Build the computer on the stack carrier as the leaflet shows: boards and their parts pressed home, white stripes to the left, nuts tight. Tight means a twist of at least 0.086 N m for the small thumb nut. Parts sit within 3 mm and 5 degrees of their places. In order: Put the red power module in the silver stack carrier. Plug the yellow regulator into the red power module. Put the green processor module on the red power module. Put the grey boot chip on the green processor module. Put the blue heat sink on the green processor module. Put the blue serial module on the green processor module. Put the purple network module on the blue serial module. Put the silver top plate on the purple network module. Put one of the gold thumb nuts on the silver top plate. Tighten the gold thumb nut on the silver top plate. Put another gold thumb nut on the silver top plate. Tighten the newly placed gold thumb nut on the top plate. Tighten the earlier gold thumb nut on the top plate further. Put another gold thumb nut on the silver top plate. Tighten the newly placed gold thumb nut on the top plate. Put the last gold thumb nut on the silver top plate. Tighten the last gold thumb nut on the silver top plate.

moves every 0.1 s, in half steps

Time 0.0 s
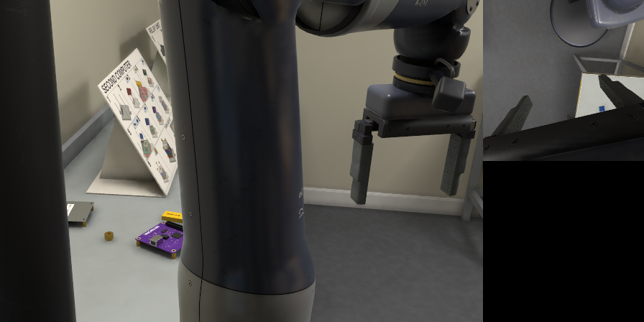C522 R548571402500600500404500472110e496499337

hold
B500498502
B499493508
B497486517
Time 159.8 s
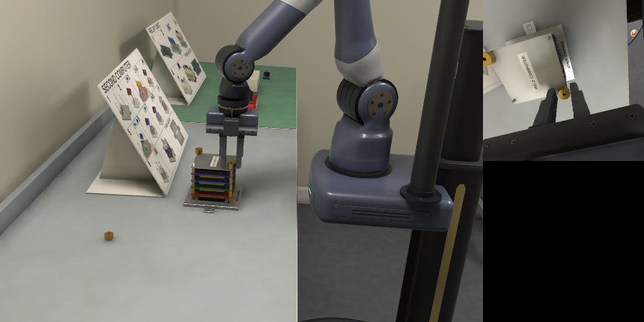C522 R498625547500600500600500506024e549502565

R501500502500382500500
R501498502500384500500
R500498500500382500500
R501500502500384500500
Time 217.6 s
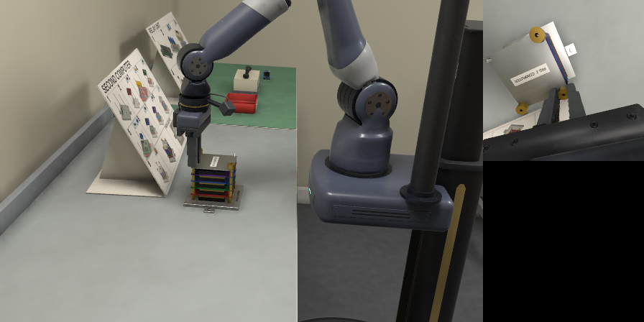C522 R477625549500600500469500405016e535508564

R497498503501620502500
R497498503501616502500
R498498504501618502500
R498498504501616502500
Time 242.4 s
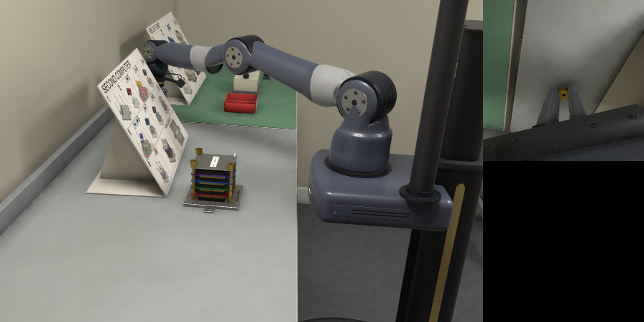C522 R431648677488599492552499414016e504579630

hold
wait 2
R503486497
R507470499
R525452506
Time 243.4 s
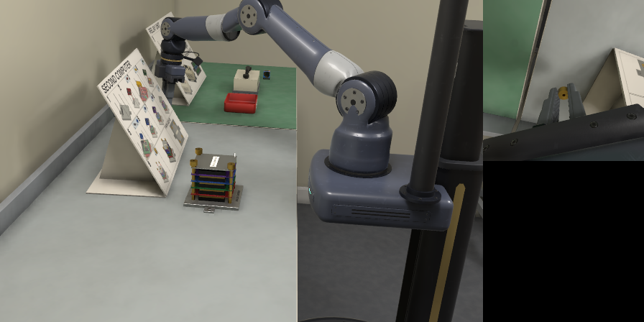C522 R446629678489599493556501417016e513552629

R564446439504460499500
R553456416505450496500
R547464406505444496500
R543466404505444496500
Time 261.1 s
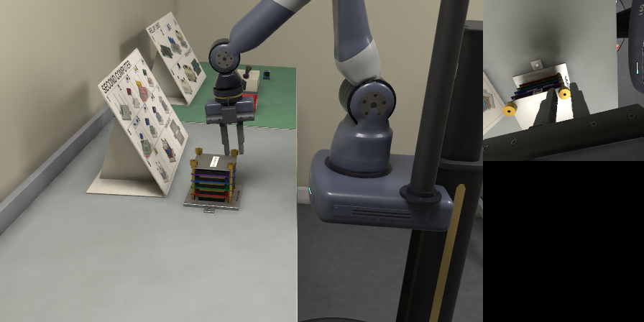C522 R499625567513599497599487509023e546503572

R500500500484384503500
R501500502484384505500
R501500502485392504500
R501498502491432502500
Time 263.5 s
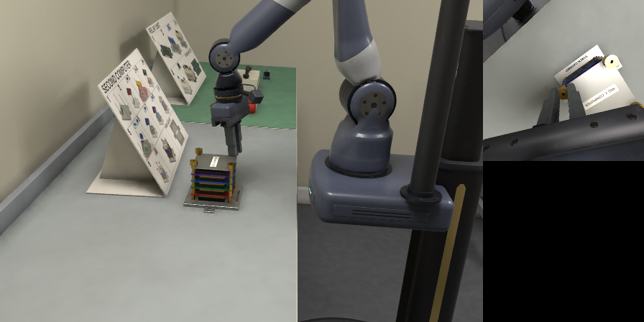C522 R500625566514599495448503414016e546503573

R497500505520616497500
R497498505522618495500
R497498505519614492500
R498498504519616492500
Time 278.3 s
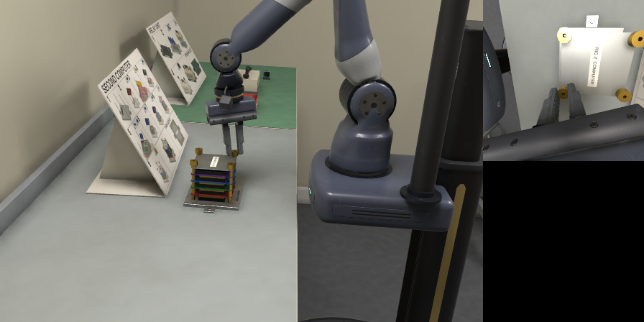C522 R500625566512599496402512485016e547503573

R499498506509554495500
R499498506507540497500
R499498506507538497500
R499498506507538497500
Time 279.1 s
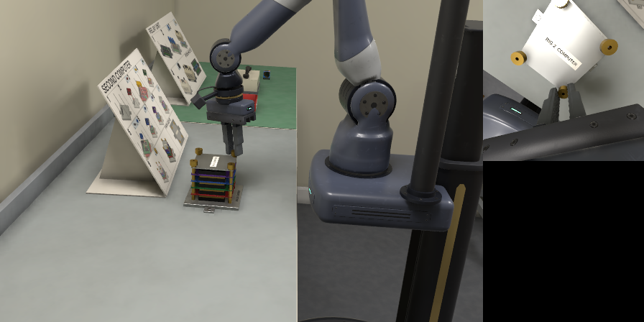C522 R499625566513599497422512561016e547503572

R501498504507554497500
R501498504506542498500
R501500504505538496500
R501500502498494501500
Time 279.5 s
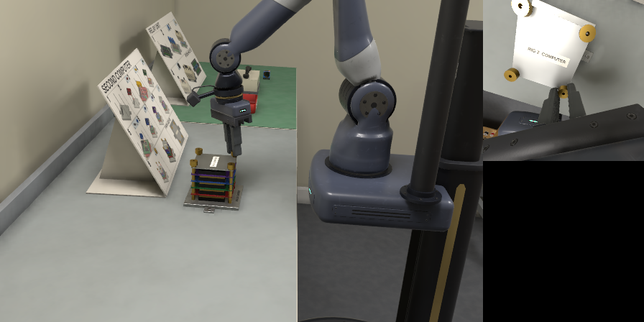C522 R499625566513599497447509584016e547503572

hold
hold
hold
hold
R501500502499496498510
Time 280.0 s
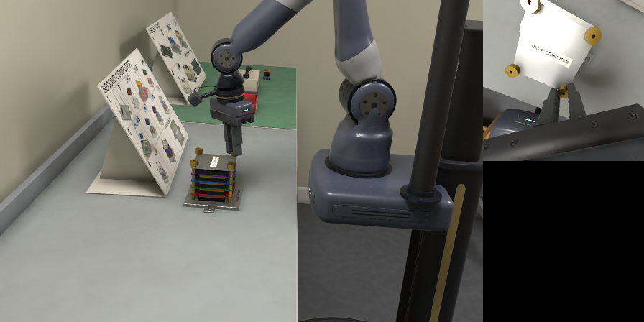C522 R499625566511599498441509580016e547503572

hold
hold
hold
R501498502499500498500
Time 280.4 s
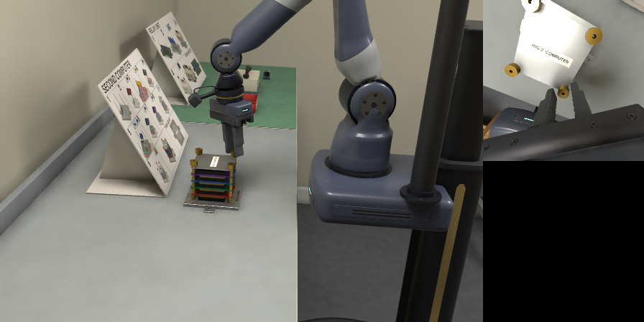C522 R499625566512599497440510579026e547503572

R501488502
R500476500500500500540
R503456500500500500540
R507436502500500500540
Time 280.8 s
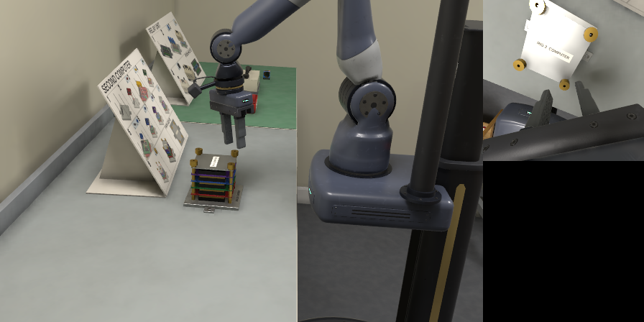C522 R500618566513599497440510579044e551501573

R521424504500500500540
R537420504500500500532
R547430504
R545444505
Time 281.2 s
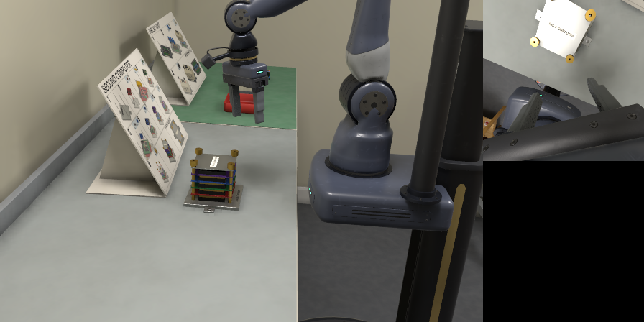C522 R508602567512599497440509579080e569498574

R534462504
R521478504
R510490502
hold
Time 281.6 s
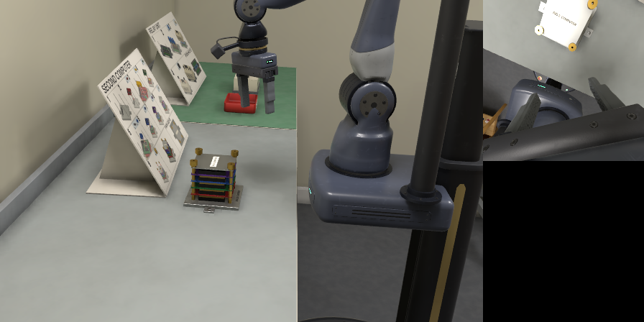C522 R512597568512599497440510579080e578498574

hold
hold
hold
hold
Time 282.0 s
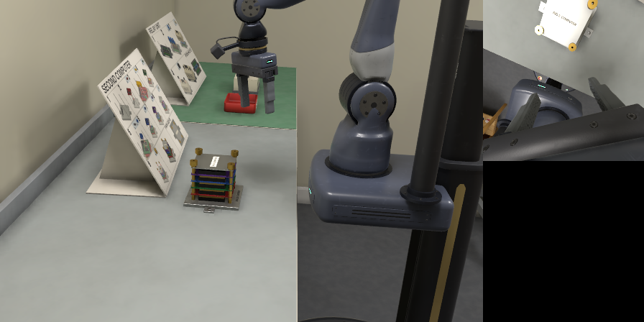C522 R512597567512599497440510579080e578498574

hold
hold
hold
hold
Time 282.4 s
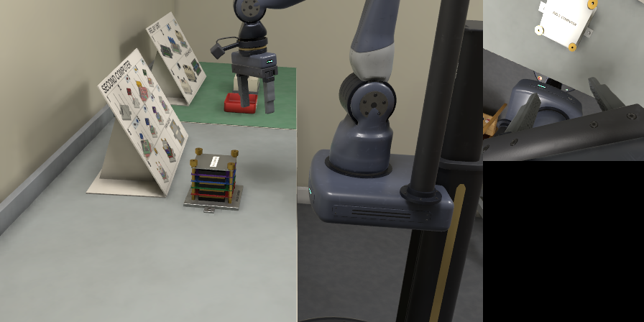C522 R512597567512599497440510579080e578498574

done
